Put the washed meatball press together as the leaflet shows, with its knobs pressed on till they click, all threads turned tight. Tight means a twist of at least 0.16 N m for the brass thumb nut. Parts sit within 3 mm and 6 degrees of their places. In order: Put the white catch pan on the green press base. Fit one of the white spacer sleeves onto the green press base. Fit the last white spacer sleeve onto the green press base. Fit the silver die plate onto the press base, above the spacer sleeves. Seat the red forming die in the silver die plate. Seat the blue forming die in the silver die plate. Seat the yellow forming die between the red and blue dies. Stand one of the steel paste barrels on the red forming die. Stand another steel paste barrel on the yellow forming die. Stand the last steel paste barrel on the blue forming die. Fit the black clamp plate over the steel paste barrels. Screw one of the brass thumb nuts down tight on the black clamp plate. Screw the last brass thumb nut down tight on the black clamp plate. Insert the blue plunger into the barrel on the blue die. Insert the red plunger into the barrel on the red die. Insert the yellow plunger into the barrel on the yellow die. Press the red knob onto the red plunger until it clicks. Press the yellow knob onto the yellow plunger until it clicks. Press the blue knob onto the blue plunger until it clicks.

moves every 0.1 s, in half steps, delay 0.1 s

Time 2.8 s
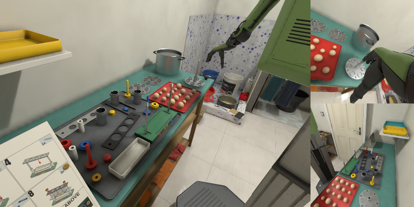C533 R605584508500600500441500580096t515488623i521606624m504606625r487607622e652471477

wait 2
Ri501500500r500489501
Ri502500500m501500500r500458494
Rm502500500r502436467
Rm502500500r503448447
Ri501500500r502477457
Rr501496478
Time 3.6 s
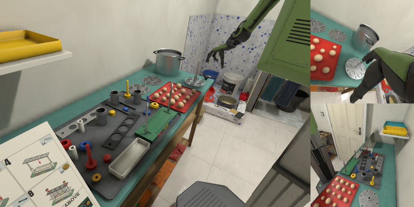C533 R605584508500600500441500580096t515488623i523606624m506606625r490540581e652471477

Rr500499493
Rt500501500i500499500m500499500r500500495
Rt500509501i500492501m500491500r500501496
Rt500511501i500492501m500488500
Rt500508501i500493501m500495500
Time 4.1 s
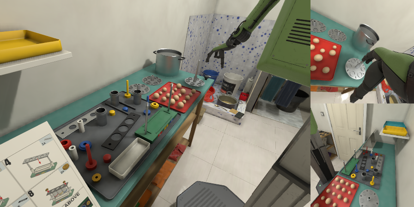C533 R605584508500600500441500580096t515490624i524603625m506604625r490540567e652471477

Rt500504500i500496500m500496500
Rt500511501i500494501m500495500r500500499
Rt500501500i500498500m500497500r500499500
Rr500500501
Rr500500501
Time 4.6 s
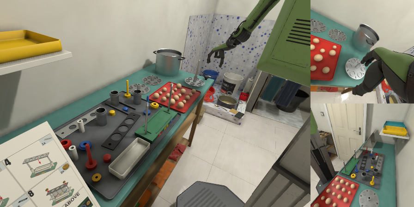C533 R605584508500600500441500580074t515504625i523593626m506593625r490540566e652471477

hold
hold
B499500501
B492500509
B479500523
R499498496 B464499539
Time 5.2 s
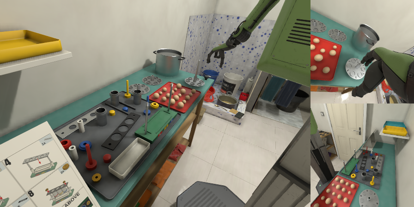C533 R605584507500600500440500580079t515500624i524594626m506594625r490540567e651471476

R501494492 B452498552
B443497561
B438496567
R500500500 B436496569
B437496567
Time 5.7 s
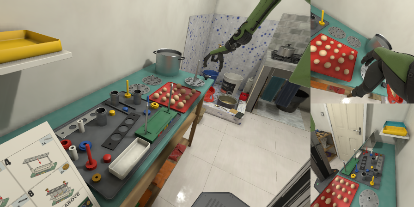C533 R593583483500600500426500567079t515500624i524594626m506594625r490540567e645470462

B442497561
B450497553
B462498540
R499502504 B475499526
B489499510
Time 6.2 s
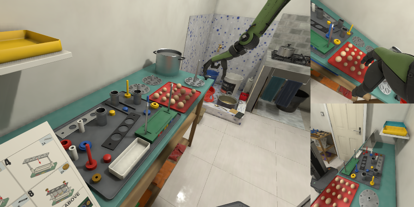C533 R587583454500600500414500551079t515500624i524594626m506594625r490540567e641470445

R499504506 B498499506
B502499511
B501499523
R497498497 B500499534
B499499543
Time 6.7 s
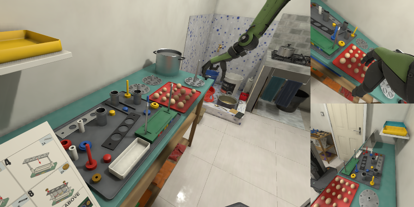C533 R584584451500600500411500546079t515500624i524594626m506594625r490540567e639471443

B500499550
B500499556
B500499564
R498500499 B500499570
B500499576
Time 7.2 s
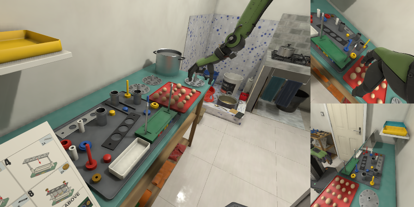C533 R561584435500600500404500529079t515500624i524594626m506594625r490540567e617470437

B500499579
R499500497 B501499583
B501499584
B501499587
B500499586
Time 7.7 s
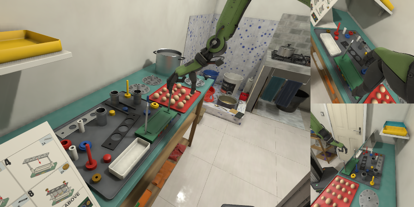C533 R533584402500600500400500501079t515500624i524594626m506594625r490540567e586470420

R501498499 B500499585
B501499582
B501499579
B501499576
B500499571
